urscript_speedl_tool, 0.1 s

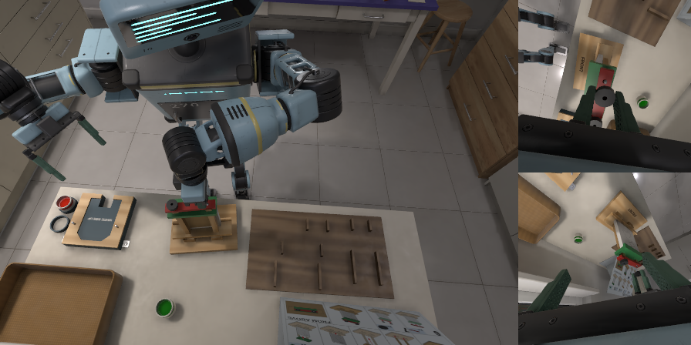R -416 586 384, 47 83 -30, 53 1 85, 110. L -136 670 321, 1 100 0, 8 0 -100, 28. Base. Camera 973, 1 86 51, 100 -1 0

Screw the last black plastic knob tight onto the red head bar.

speedl(in_tool([0.000, 0.000, 0.000, 0.00, 0.00, 0.00]), a=5) # right
rq_move(0) # right
speedl(in_tool([0.004, 0.002, 0.010, 0.00, 0.00, 0.00]), a=5) # left
rq_move(211) # left
set_base([0.000, 0.000, 0.00])
